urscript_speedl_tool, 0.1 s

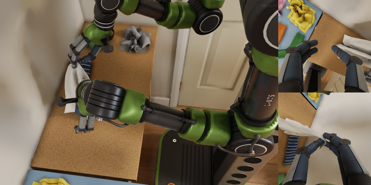R -214 620 549, -68 62 -40, -51 -79 -35, 0, tips 0 -7 145, 12 4 148, -12 1 147. L -194 684 383, -40 92 -2, -26 -10 96, 36, tips 0 27 146, 12 -26 146, -12 -25 146. Base. Camera 1697, -2 82 57, 100 3 0

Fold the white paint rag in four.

speedl(in_tool([0.000, 0.000, 0.000, 0.00, 0.00, 0.00]), a=5) # right
rq_move(255) # right
set_thumb([0.000, 0.000, 0.000]) # right
set_index([0.000, 0.000, 0.000]) # right
set_middle([0.000, 0.000, 0.000]) # right
speedl(in_tool([-0.038, 0.006, 0.045, -0.22, 0.31, 0.58]), a=5) # left
rq_move(182) # left
set_thumb([0.000, 0.000, 0.000]) # left
set_index([0.000, 0.000, 0.000]) # left
set_middle([0.000, 0.000, 0.000]) # left
set_base([0.000, 0.000, 0.00])
